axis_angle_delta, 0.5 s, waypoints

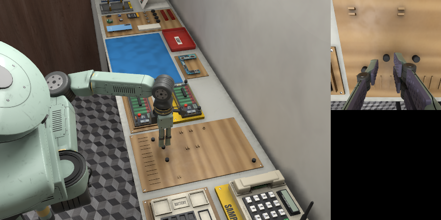R 592 174 878, 0 0 -100, -13 -99 0, 27. Base. Camera 286 -618 1783, 28 69 -67, 93 -37 0

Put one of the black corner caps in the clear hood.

position: 0.1 -0.1 -3.0; rotation: -0.25 0.80 -0.55 0.1
base: 0.0 0.0 0.0
